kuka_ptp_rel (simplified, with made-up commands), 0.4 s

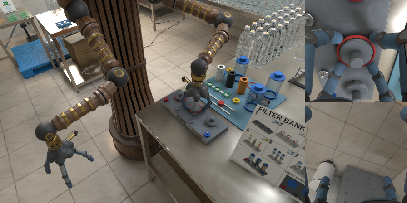R joints -16 58 89 88 -57 -90 -62, 625 -553 -7, 0 0 -100, 99 -17 0, 195, tips 0 -110 179, 109 0 179, 0 109 179, -109 0 179. L joints 48 72 -101 104 70 -84 24, 644 193 57, 0 -1 -100, -81 58 -1, 75, tips 0 47 179, 47 0 179, 0 -47 179, -47 0 179. Torso joints 445. Base. Camera 1322 -325 924, -68 26 -69, 43 90 -8

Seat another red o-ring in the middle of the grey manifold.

L: PTP_REL {A1 0.13, A2 0.49, A3 0.92, A4 0.65, A5 0.72, A6 -0.92, A7 0.64}
L: GRIP(80.0)
L: SET_thumb({thumb_x 0.0, thumb_y 3.0, thumb_z 0.7})
L: SET_index({index_x 4.5, index_y 0.0, index_z 0.2})
L: SET_middle({middle_x 0.0, middle_y -4.8, middle_z 0.7})
L: SET_ring({ring_x -5.0, ring_y 0.0, ring_z 0.8})
